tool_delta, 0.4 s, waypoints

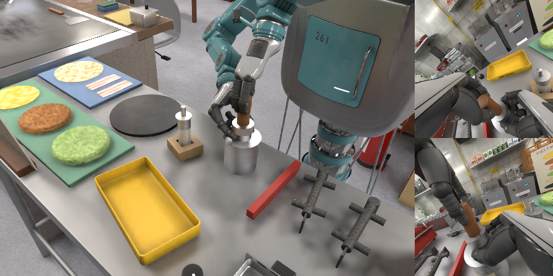R 81 445 594, 51 42 -75, -83 0 -56, 21, tips 16 23 124, 16 72 125, 6 45 62. L 84 366 589, -1 100 1, 41 -1 91, 23, tips 16 -28 124, 24 -66 125, 6 -65 124. Base. Camera 544, 0 62 79, 100 -1 0

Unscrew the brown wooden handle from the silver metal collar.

R500500501500500500485t501523494i502477494m500500500 L500500500501499402485t505477493i498512496m500509496
